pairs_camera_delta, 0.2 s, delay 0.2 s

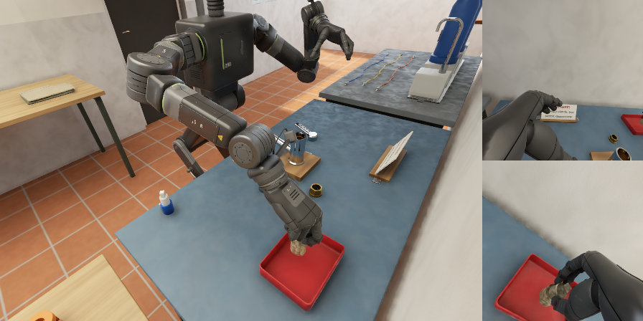R 127 155 512, 10 79 61, 73 36 -58, 17, tips 16 30 124, 24 61 126, 7 63 125, -10 43 56, -22 42 51. L 314 -377 838, -25 96 -13, -86 -15 49, 96, tips 15 12 123, 21 -106 124, 4 -106 125, -13 -107 122, -28 -104 102. Base. Camera 546, -7 -80 -60

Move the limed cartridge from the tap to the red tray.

R: position x=+3 y=+25 z=+18 rotation rx=+0.5 ry=-0.1 rz=+0.1 grip=-15 thumb thumb_x=+2 thumb_y=+22 thumb_z=-8 index index_x=-3 index_y=-12 index_z=-5 middle middle_x=+0 middle_y=-10 middle_z=-4 ring ring_x=+0 ring_y=+0 ring_z=+0 little little_x=+0 little_y=+0 little_z=+0 | L: position x=+0 y=+0 z=+0 rotation rx=+0.0 ry=+0.0 rz=+0.1 | base forward=+0 left=+0 turn_left=+0.0
